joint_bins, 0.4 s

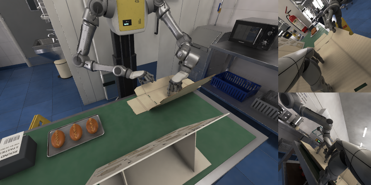R joints -1 33 -47 113 -4 -10 27, 485 -55 910, 45 47 -76, 53 54 65, 27, tips 14 19 123, 17 77 124, 7 47 80, -11 43 72. L joints 37 27 -44 91 64 -65 -42, 619 58 886, 11 0 -99, -5 100 -1, 55, tips 11 -2 134, 16 -98 136, 7 -47 78, -11 -44 69. Torso joints 859. Base. Camera 1112 -461 1420, -70 36 -62, 47 88 -2

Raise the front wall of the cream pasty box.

184 147 103 135 165 64 145 25 128 130 128 128 128 128 128 128 128 128 128 128 128 128 128 128 128 128 128 91 128 135 128 128 120 129 128 128 126 128 128 125 128 128 128 128
